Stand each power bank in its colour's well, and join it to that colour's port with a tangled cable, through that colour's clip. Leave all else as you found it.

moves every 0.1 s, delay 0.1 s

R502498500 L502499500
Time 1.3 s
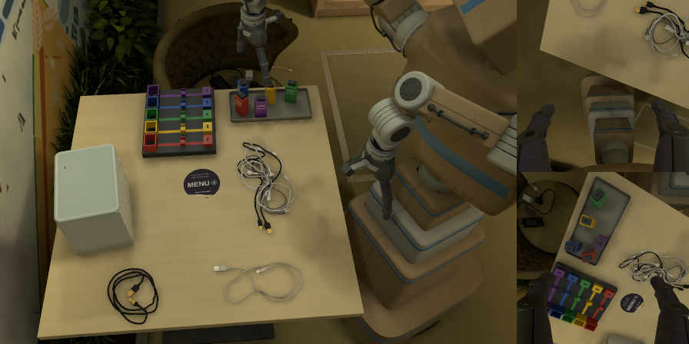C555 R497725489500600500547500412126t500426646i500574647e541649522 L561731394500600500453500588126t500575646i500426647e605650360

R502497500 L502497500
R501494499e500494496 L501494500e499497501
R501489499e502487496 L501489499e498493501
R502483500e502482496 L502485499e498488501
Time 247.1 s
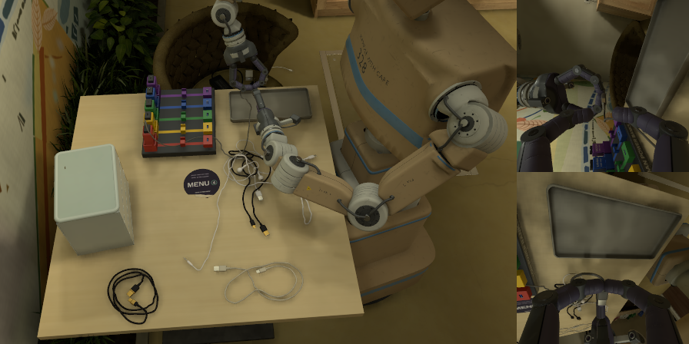C555 R497755496533588465594475524000t500493631i500508632e502673566 L500753483476516596521597489022t500519630i500481631e566746392

R501499500
hold
hold
hold
L500498503498501498500t500499500i500501500
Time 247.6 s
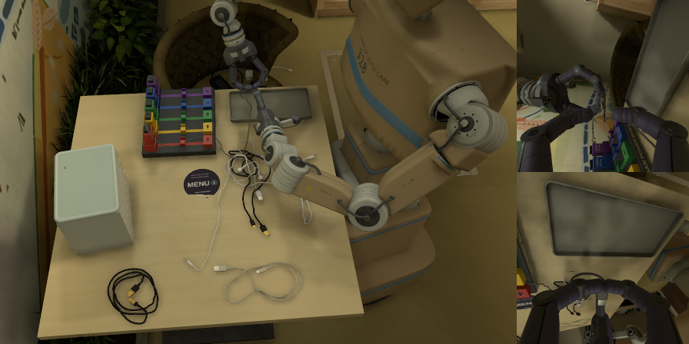C555 R498755496533587463593475525000t500493631i500508632e502674567 L500753483476516596521597489022t500519630i500481631e566746392

L499499507496503496500
L499500510496503496500
L499500512497502497500i500501500
L498500513499501498500
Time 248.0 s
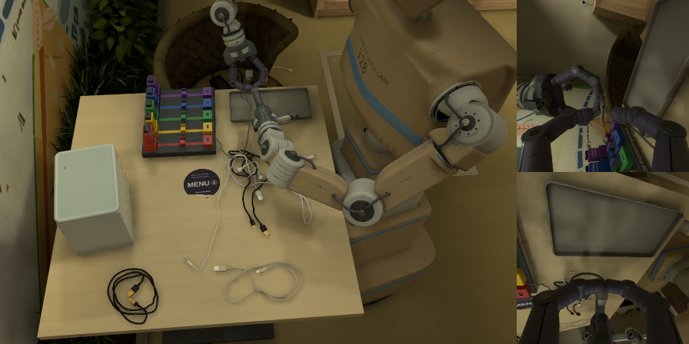C555 R498755496533587463593475525000t500493631i500508632e502674567 L500753486480521596525596484020t500518630i500482631e562743394

L499502512
L499501509
L500500505
L501499502
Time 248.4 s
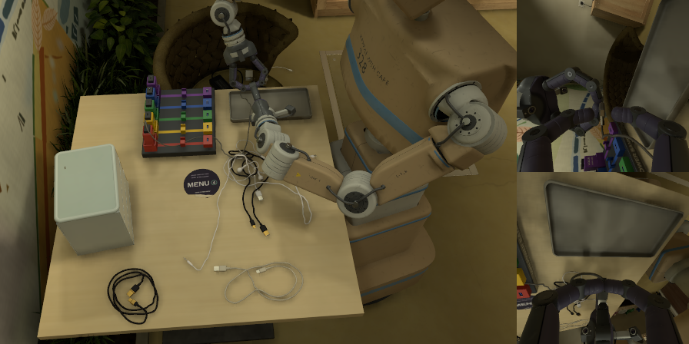C555 R498755496533587463593475525000t500493631i500508632e502674567 L499754491481522596526595483019t500518630i500482631e559741398

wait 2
L501498500
hold
Lt500496500i500505500
hold
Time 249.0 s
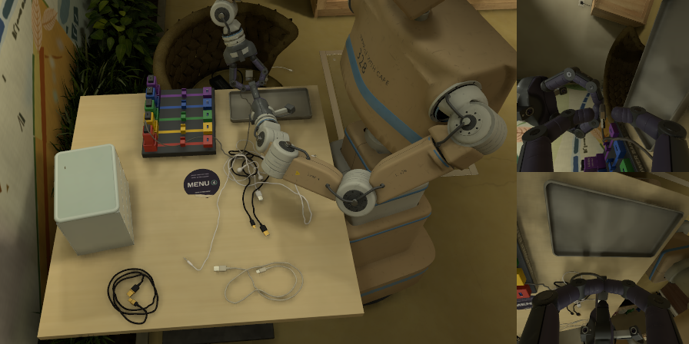C555 R498755496533587463593475525000t500493631i500508632e502674567 L498754492481522596526595483019t500518630i500483631e559741399

Lt500496500i500505500
Lt500497500i500505500
Lt500497500i500505500
Lt500497500i500505500
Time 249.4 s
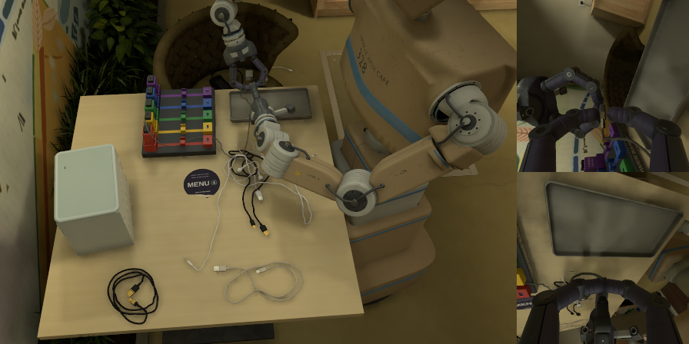C555 R498755496533587463593475525000t500493631i500508632e502674567 L498754492481522596526595483008t500513630i500489631e559741399

Lt500496500i500500499
Lt500497498i500507496
Lt500489491i500520485
Lt500482485i500531474
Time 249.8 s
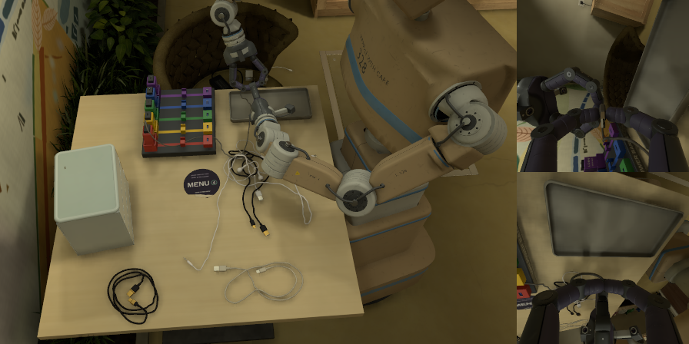C555 R498755496533587463593475525000t500493631i500508632e502674567 L498754492481522596526595483004t500511630i500490631e559741398

Lt500480483i500532470
Lt500479484i500533470
Lt500479483
Li500533469
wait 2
Rt500522480i500467468
Rt500510489i500481483
Rt500496497i500500495
Rt500490499i500508498
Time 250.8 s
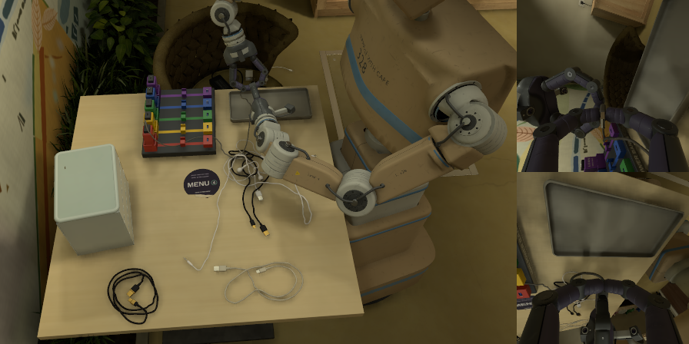C555 R498756496533587463593475525000t500493631i500508632e502674567 L498754492481522596526595483002t500510629i500491631e559741399

Rt500490500i500510499
Rt500493501 L502498499
Rt500498500i500504501
hold
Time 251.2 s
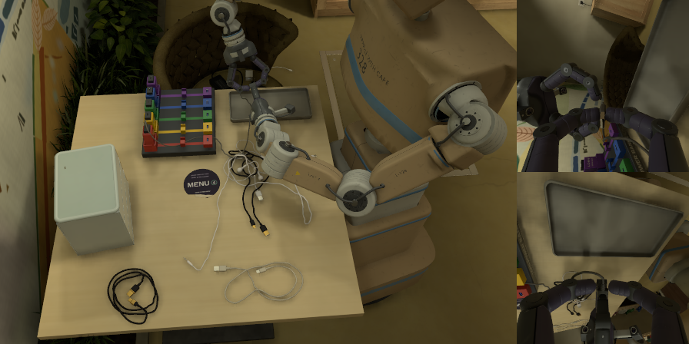C555 R498755496533587463593475525016t500483630i500515630e502674567 L498754492481523596526595483002t500510629i500491631e559741398

R501496500
R499493502e501495499
R498490503e502492499
R498488503
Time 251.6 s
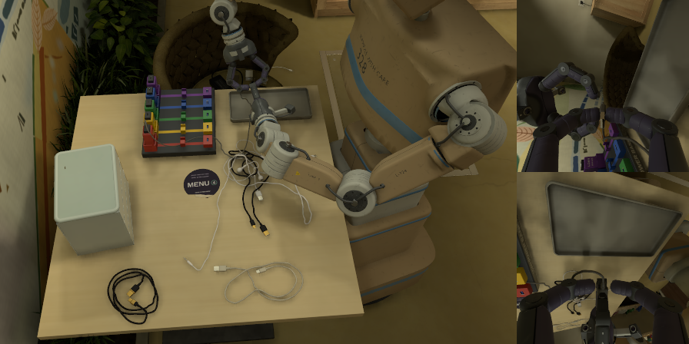C555 R497754496533587463594475525017t500483630i500517631e503673567 L498754492481522596526595483002t500510629i500491631e559741398

R499490503
hold
hold
R501499499
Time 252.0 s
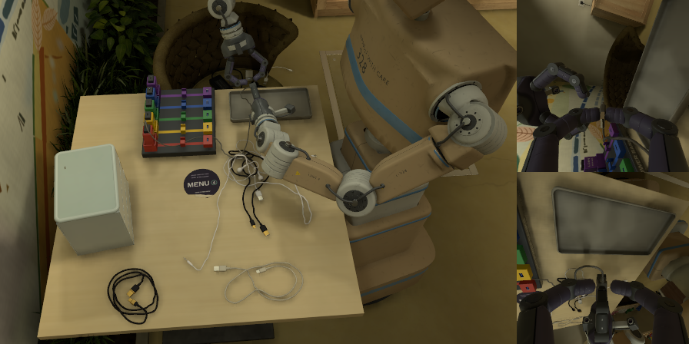C555 R496751498533587463594475525017t500483630i500517631e504670568 L498754492481522596526595483002t500510629i500491631e559741398

hold
Rt500498503i500502503
Rt500486512i500514511
Rt500468517i500534517
Rt500452513i500547513
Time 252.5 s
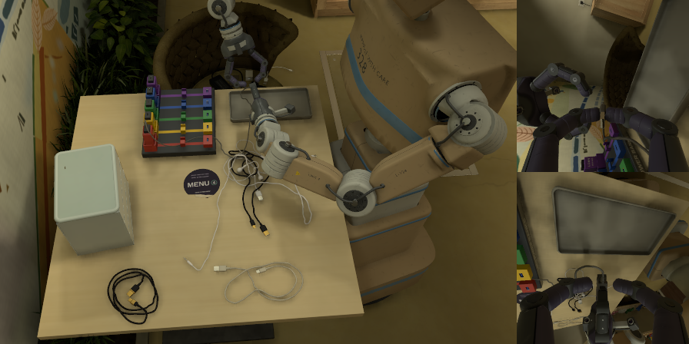C555 R496751498533587463593475525025t500479634i500520635e503671568 L498754492481522596526595483002t500510629i500491631e559741398

Rt500461505i500542505
Rt500474499i500527499
Rt500489498i500512498
hold
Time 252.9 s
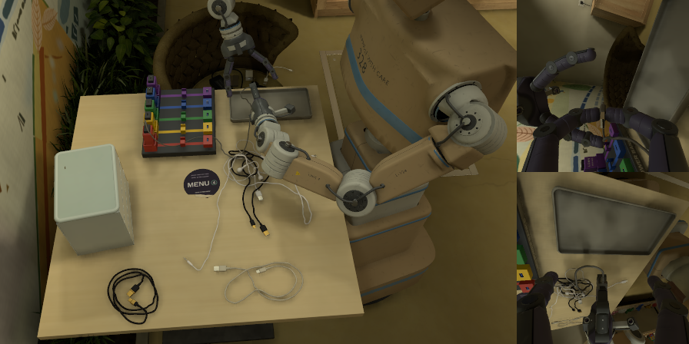C555 R496751498533587463593475525126t500428647i500572647e503671568 L498754492481522596526595483002t500510629i500491631e559741398

hold
Rt500509500i500484500
Rt500520504i500470503
Rt500531506i500456501
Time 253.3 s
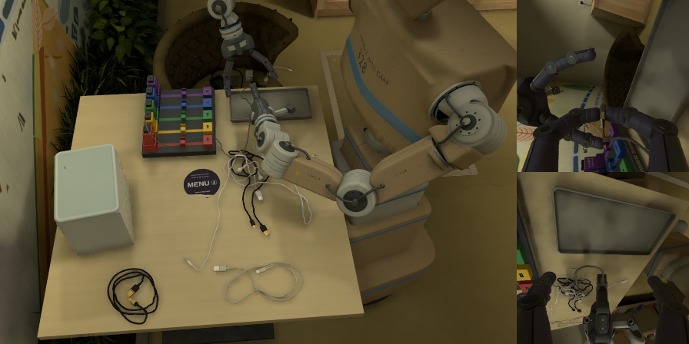C555 R496751498533587463593475525126t500428647i500570648e503671568 L498754492481522596526595483002t500510629i500491631e559741398

Rt500531503i500462498
Rt500524500
Rt500515498
Rt500514495 Lt500478482i500534468
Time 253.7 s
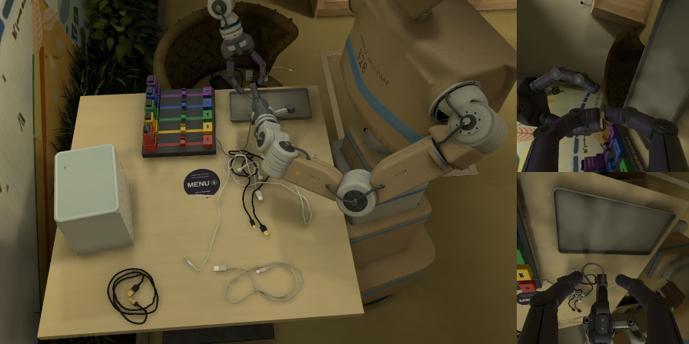C555 R496751498533587463593475525045t500464651i500525647e503671568 L498754492481522596526595483002t500510629i500491631e559741398

hold
Rt500507497
hold
hold
R502500497496501499500t500504499i500496499
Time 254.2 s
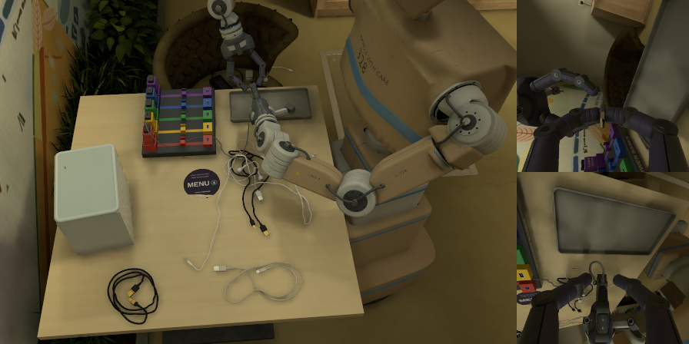C555 R496751498533587463593475525027t500477647i500521647e503671568 L498754492481522596526595483002t500510629i500491631e559741398

R504501494491503499500t500509497i500488496
R505502491488504499500t500505499i500495499
R506503490486504499500t500499500i500502501
R505503492490503499500t500495501
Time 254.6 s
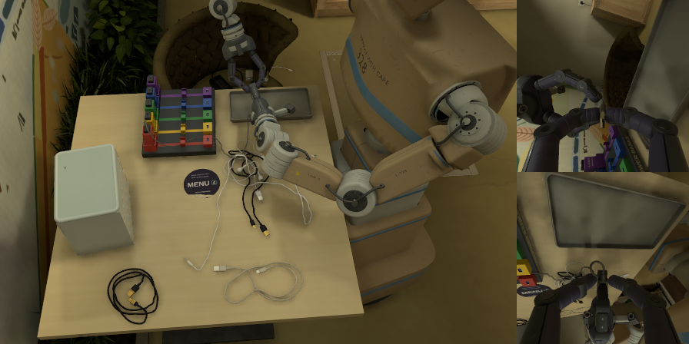C555 R497752495533582453594476524013t500484645i500514644e505675573 L498754492481523596526595483002t500510629i500491631e559741398

R504502496495502499500t500497501i500505502
R502500498i500502501
hold
hold
